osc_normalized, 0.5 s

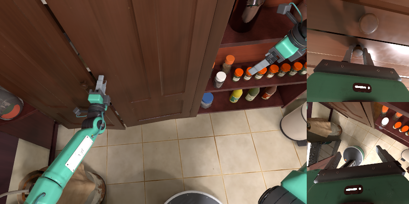R 424 -528 1289, 27 29 -92, 11 -96 -27, 110. L 831 -92 1120, 75 -66 -1, 0 -1 100, 32. Camera 302 -37 1876, 37 -20 -91, -61 -79 -8

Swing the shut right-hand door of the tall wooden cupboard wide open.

[-0.004, 0.000, 0.001, 0.000, 0.000, -0.001, -1.00, -0.689, 0.200, 0.002, -0.008, -0.004, -0.201, 1.00]
